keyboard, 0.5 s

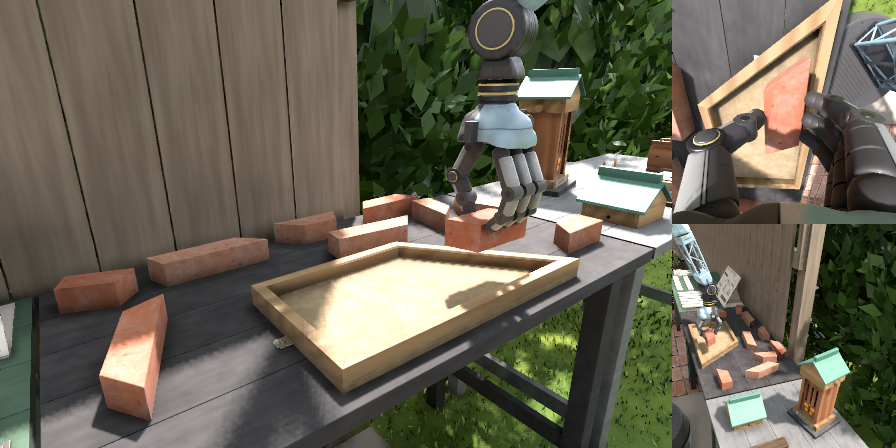R 247 221 685, -1 100 0, 56 0 -83, 48, tips 0 -37 176, 30 34 178, 0 34 178, -30 34 178. Base. Camera 363, -1 33 95, 100 4 0

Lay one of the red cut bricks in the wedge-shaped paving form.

> d45 f17 s7 x15
